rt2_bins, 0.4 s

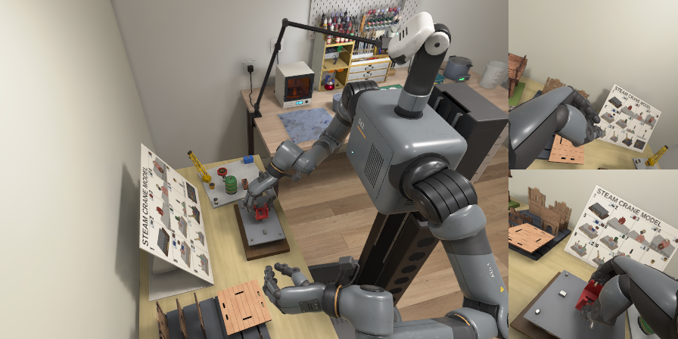R 420 -65 127, 0 21 -98, 99 11 2, 37, tips 17 19 123, 26 73 125, 6 73 125, -13 42 56. L 437 263 296, 28 -88 -37, -92 -35 14, 4, tips 17 -36 124, 24 -57 125, 6 -57 125, -13 -57 121. Base. Camera 525 620 948, -9 -73 -68, -99 13 -1

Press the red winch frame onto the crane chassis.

0 127 129 123 128 128 128 195 128 128 128 128 128 128 128 128 128 128 128 128 128 128 128 128 128 128 245 128 128 128 128 128 128 128 128 128 128 128 128 128 128 128
